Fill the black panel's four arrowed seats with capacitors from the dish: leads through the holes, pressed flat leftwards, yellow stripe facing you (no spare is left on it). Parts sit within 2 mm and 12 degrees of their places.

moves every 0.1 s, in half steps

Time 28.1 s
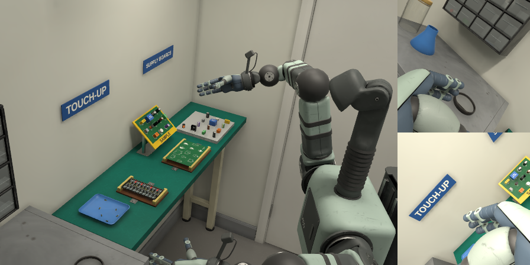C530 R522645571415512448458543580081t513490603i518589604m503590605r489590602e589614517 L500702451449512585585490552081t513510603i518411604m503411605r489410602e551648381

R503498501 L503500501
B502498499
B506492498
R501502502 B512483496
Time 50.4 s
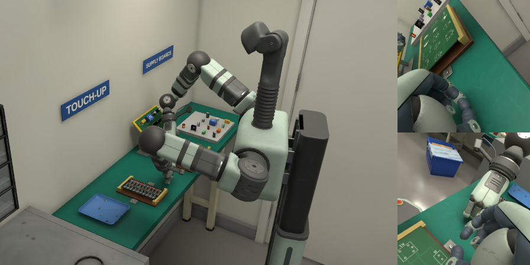C530 R503745636540591490476500403004t515527590i515552591m505537562r492534556e518651642 L496763604500600500475500403000t515467590i516456592m506464557r492465551e484670525

L494504499
L496504501
L497502499
L501502497
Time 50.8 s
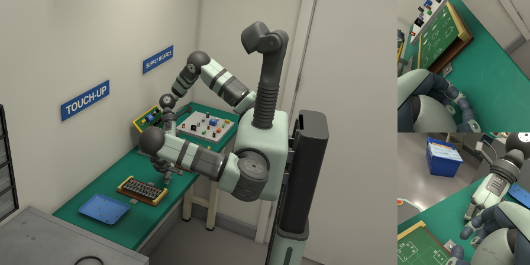C530 R503745636540591490476500403004t515527590i515552591m505537562r492534556e518651642 L495764604500600500475500403000t515467590i516456592m506464557r492465551e484671526

L501502497
L501504497
L502504499
L502504499
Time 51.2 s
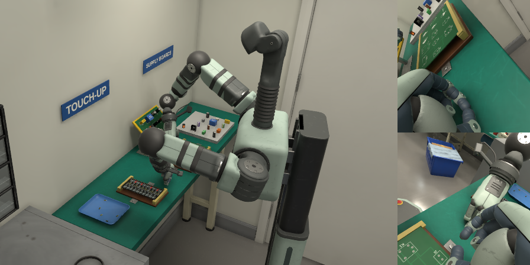C530 R503745636540591490476500403004t515527590i515552591m505537562r492534556e518651642 L495765604500600500475500403000t515468590i516456591m506464557r492465551e484672526

L501498497
hold
hold
hold
L503498498
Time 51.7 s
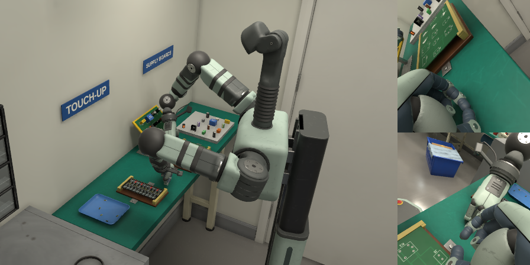C530 R503745636540591490476500403004t515527590i515552591m505537562r492534556e518651642 L495765604500600500475500403000t515468590i516456592m506464557r492465551e484672526

hold
Lt500499500i500501499
Lt500500499i500501500
Lt500501500i500499500
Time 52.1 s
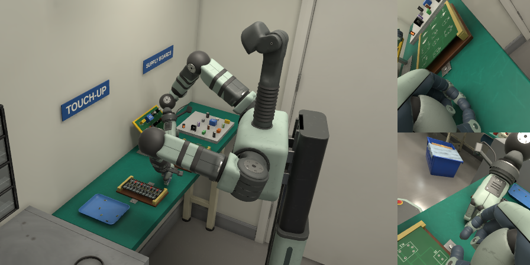C530 R503745636540591490476500403004t515527590i515552591m505537562r492534556e518651642 L495764604500600500475500403000t515468591i516456592m506464557r492465551e484672526

Lt500501500
Lt500502500i500498500
Lt500504500i500494500m500500502r500500502
Lt500505500i499493500m500500504r500501503
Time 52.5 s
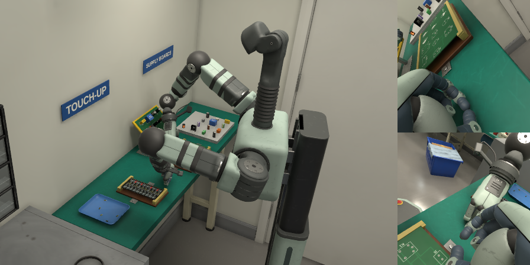C530 R503745636540591490476500403004t515527590i515552591m505537562r492534556e518651642 L495764604500600500475500403000t515469590i516455592m506464557r492465551e484672526

Lt499503500m500500504r500501504
Lm500500503
Lm500500502
Lr500500501
hold
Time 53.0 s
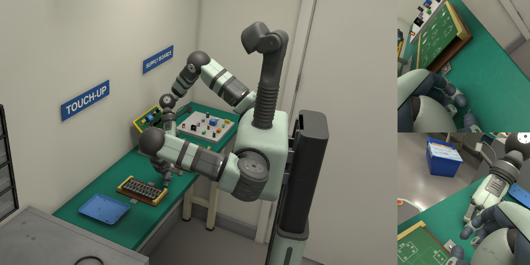C530 R503745636540591490476500403004t515527590i515552591m505537562r492534556e518651642 L495764604500600500475500403004t514473590i515448592m506464562r492466555e484672526

L502494499
L502484499
L501474497
L501468497
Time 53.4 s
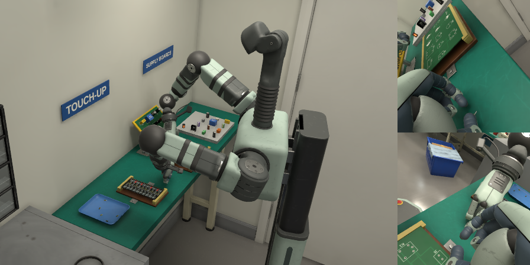C530 R503745636540591490476500403004t515527590i515552591m505537562r492534556e518651642 L495761604500600500475500403004t514473590i515448592m506464562r492466555e484669525

L494468492501500502500
L485470481501504504500
R491502482499500496500 L471472467501512509500
R470512455498500489500 L456476452503522515500
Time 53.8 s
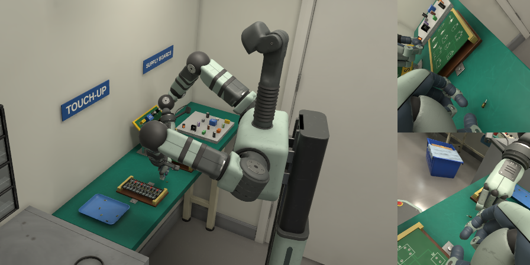C530 R501745634542590490476500403004t515527590i515552591m505537562r492534556e517651642 L490755599495600501469499405004t514473590i515448592m506464562r492466555e485664521

R453518437497500485500 L445478443503528519500
R449520431497500485500 L439480437504528521500
R453520433496500486500 L438480436506528520500
R457520435496500486500 L438480436508528519500e498490446
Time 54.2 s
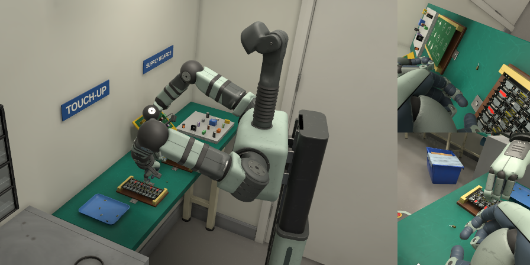C530 R492749621551585488476500403004t515527590i515552591m505537562r492534556e512660640 L478751588482598506452497412004t514473590i515448592m506464562r492466555e485658511

R461520445497502488500 L437480434508528519500
R470522455499502491500 L437482434508528519500
R483518471498500494500 L435480435511528519500
R494508487499500498500 L438480436512528518500
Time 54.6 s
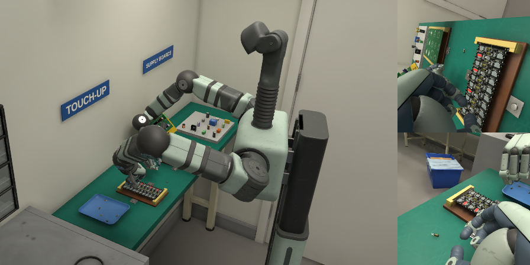C530 R485754611558580486476500403004t515527590i515552591m505537562r492534556e509670640 L461746573470593520434495425004t514473590i515448592m506464562r492466555e485655500

L451486448509522513500
L478492474
L497498495
hold
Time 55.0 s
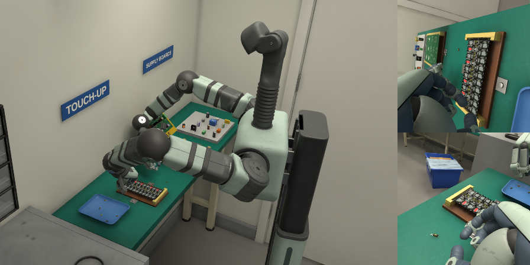C530 R485754611557581486476500403004t515527590i515552591m505537562r492534556e509670640 L456745568468591525428494430004t514473590i515448592m506464562r492466555e486655495

hold
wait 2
L500498500
hold
hold
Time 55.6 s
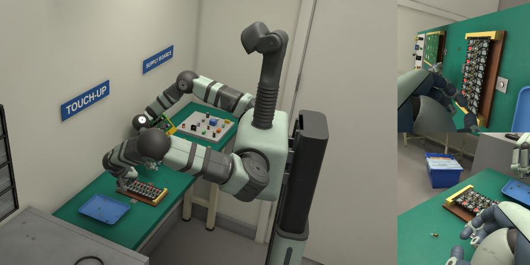C530 R485754611557581486476500403004t515527590i515552591m505537562r492534556e509670640 L456745569468591525429494430004t514473590i515448592m506464562r492466555e486655496

hold
R510510486500488500500
R518520473500478500500
R521526467500474500500
R519522468500476500500
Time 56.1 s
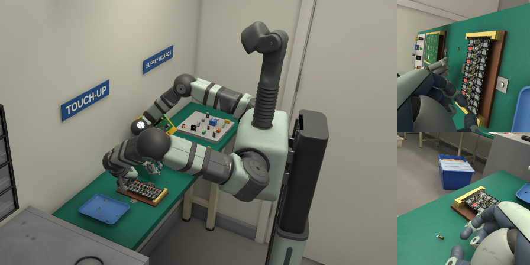C530 R487757608558581492486500401004t515527590i515552591m505537562r492534556e506673635 L456745569468591525429494430004t514473590i515448592m506464562r492466555e486655496

R513512479500486500500
hold
hold
R503500501 L503498501
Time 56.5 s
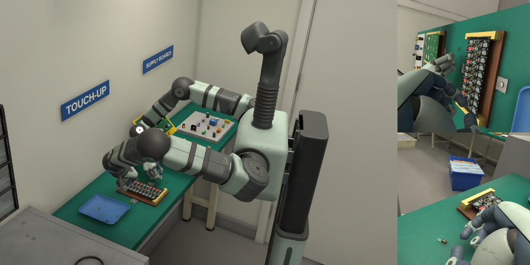C530 R489759605559581497495500400004t515527590i515552591m505537562r492534556e505674632 L456745569468591525429494430004t514473590i515448592m506464562r492466555e486655496

R504500499
R507498500
R512498499
R513498498
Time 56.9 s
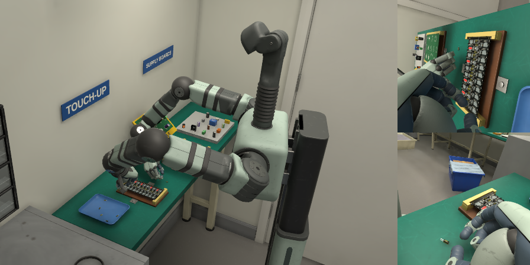C530 R489760605559581497494500400004t515527590i515552591m505537562r492534556e505673632 L456745569468591525429494430004t514473590i515448592m506464562r492466555e486655496

R513498498
R513498498
R513498498
R513498498
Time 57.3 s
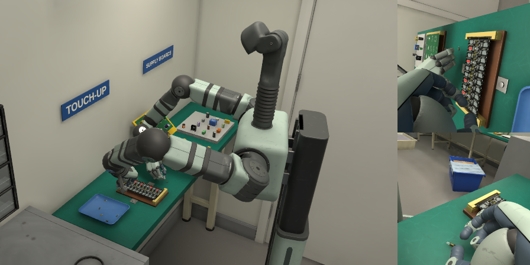C530 R492759605559581497494500400004t515527590i515552591m505537562r492534556e505671631 L456745569468591525429494430004t514473590i515448592m506464562r492466555e486655496

R512498499
R512500499
R512502499500498500500
R509504499
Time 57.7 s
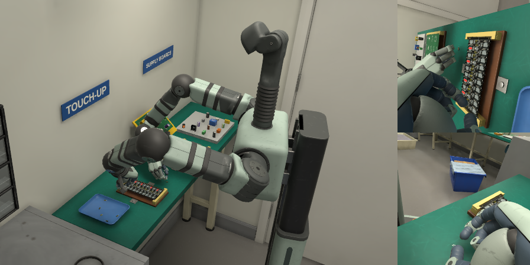C530 R494760605559581497495500400004t515527590i515552591m505537562r492534556e505670630 L456745569468591525429494430004t514473590i515448592m506464562r492466555e486655496

R504506499
R504506499
R504504499
R503502501
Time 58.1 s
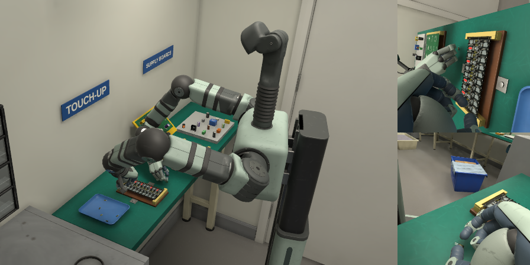C530 R495761605559581497495500400004t515527590i515552591m505537562r492534556e504671629 L456745569468591525429494430004t514473590i515448592m506464562r492466555e486655496

R502502499
R502504499
R502504499
R502504499
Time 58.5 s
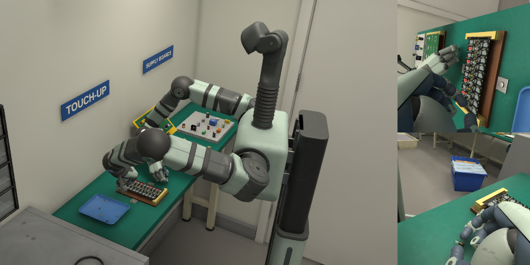C530 R495762605559581497495500400004t515527590i515552591m505537562r492534556e504672630 L456745569468591525429494430004t514473590i515448592m506464562r492466555e486655496

hold
R503502501
R503504501
R504504499
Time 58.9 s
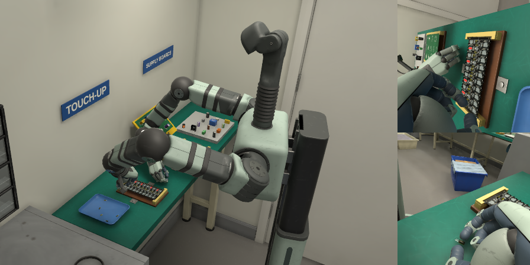C530 R495763605559581497495500400004t515527590i515552591m505537562r492534556e504673630 L456745569468591525429494430004t514473590i515448592m506464562r492466555e486655496

R503504498
hold
hold
hold
R505496497
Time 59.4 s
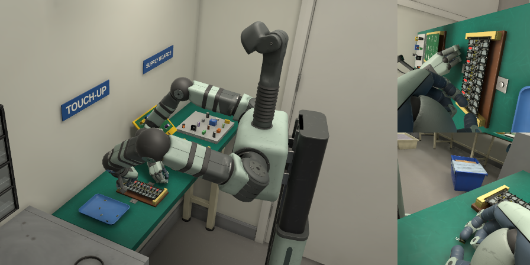C530 R495764605559581497495500400004t515527590i515552591m505537562r492534556e504674630 L456745569468591525429494430004t514473590i515448592m506464562r492466555e486655496

R507496493
hold
R503498501
R502498503
